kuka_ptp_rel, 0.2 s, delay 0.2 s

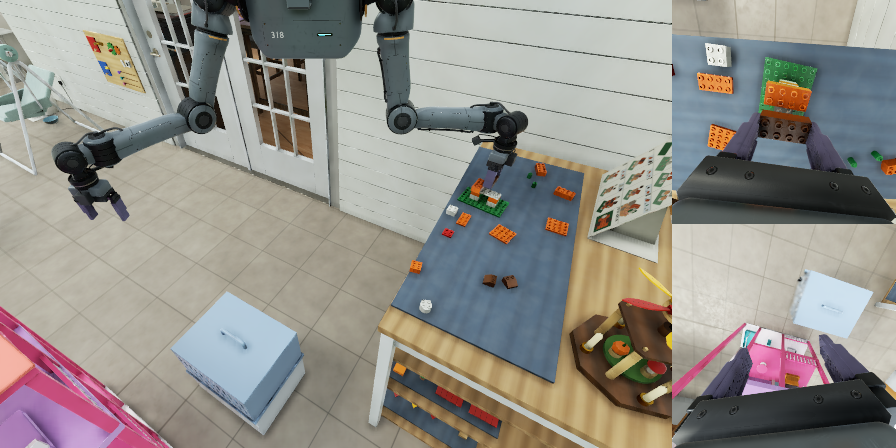R joints 16 15 41 74 2 -96 -45, 415 -602 1007, 0 0 -100, 0 100 0, 94. L joints 6 4 91 91 -51 -98 16, 130 635 974, 0 0 -100, -83 56 0, 63. Torso joints 670. Base. Camera 1125 180 1698, -71 -7 -70, -8 100 -2

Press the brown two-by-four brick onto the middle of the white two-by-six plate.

L: GRIP(52.7)
